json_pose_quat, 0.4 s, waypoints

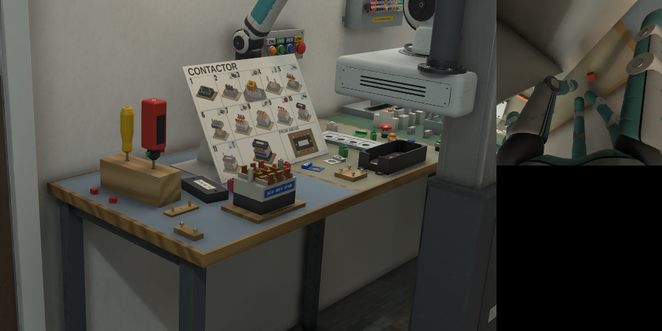R 651 -72 46, -3 -7 -100, 97 -22 -2, 19, tips 0 -18 147, 111 -36 130, 10 14 147, -10 15 147, -112 -37 129. Base. Camera -652 1367 548, 64 -71 -30, -73 -68 4
{"arm": {"position": [0.651, -0.072, 0.046], "rotation": [0.018, 0.781, 0.623, -0.036], "gripper": 0.019, "thumb": [0.000, -0.018, 0.147], "index": [0.111, -0.036, 0.130], "middle": [0.010, 0.014, 0.147], "ring": [-0.010, 0.015, 0.147], "little": [-0.112, -0.037, 0.129]}, "base": [0.000, 0.000, 0.000]}

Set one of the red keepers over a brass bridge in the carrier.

{"arm": {"position": [0.653, -0.053, 0.047], "rotation": [0.032, 0.825, 0.564, -0.013], "gripper": 0.022, "index": [0.114, -0.037, 0.128], "middle": [0.011, 0.015, 0.147], "ring": [-0.011, 0.016, 0.147]}}
